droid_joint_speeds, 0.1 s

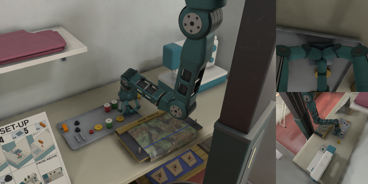R joints -3 0 106 -20 -76 -145, 418 -15 10, -6 4 -100, -84 54 8, 5, tips 0 -9 134, 7 4 136, -13 7 136. Torso joints 677. Base. Camera -260 671 771, 56 -62 -55, -75 -66 -2

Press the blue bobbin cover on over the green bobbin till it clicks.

[0.18, 0.01, 0.41, -0.10, -0.48, 0.09, 1.00, 0.000, 0.000, 0.000, 0.000, 0.000, 0.000, 0.000, 0.000, 0.000, 0.000, 0.000, 0.000, 0.00]
